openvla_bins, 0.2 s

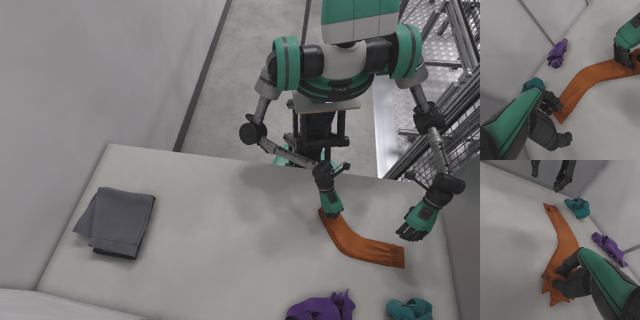R 376 207 1107, 9 50 86, 41 77 -48, 0, tips 16 38 125, 20 53 126, 6 53 125, -12 47 122, -28 49 109. L 593 236 973, 9 48 87, 59 -73 34, 50, tips 15 -14 124, 21 -79 125, 4 -79 125, -13 -79 121, -28 -81 109. Base. Camera 1950, -8 -49 -87

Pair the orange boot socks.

128 128 128 128 128 128 0 128 128 128 128 128 128 128 128 128 128 128 128 128 128 128 128 128 128 128 128 128 133 128 128 128 128 128 128 128 128 128 128 128 128 128 128 128 128 128 128
